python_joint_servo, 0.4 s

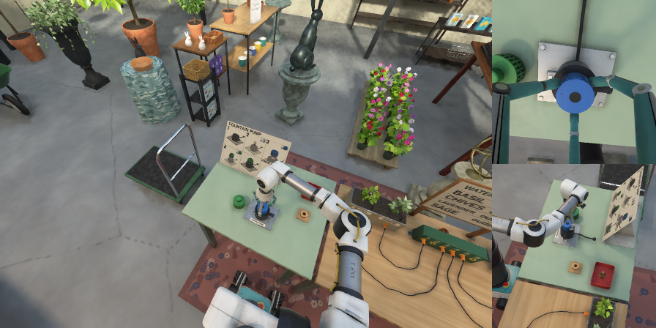R joints 82 5 -94 75 -97 84 5, 478 139 91, 0 -1 -100, -41 -91 1, 50, tips 0 -29 198, 27 16 199, -29 17 199. Torso joints 452. Base. Camera 28 29 1106, 54 25 -81, 43 -90 0
arm.servo_j([1.431, 0.085, -1.638, 1.312, -1.690, 1.469, 0.086])
arm.gripper.move(0.050)
arm.move_thumb(0.000, -0.029, 0.198)
arm.move_index(0.027, 0.016, 0.199)
arm.move_middle(-0.029, 0.017, 0.199)
torso.move(0.452)
base.move(0.000, 0.000, 0.000)

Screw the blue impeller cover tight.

arm.servo_j([1.410, 0.088, -1.607, 1.311, -1.710, 1.491, 0.945])
arm.gripper.move(0.035)
arm.move_thumb(0.000, 0.012, 0.182)
arm.move_index(-0.028, -0.014, 0.170)
arm.move_middle(0.025, -0.015, 0.172)
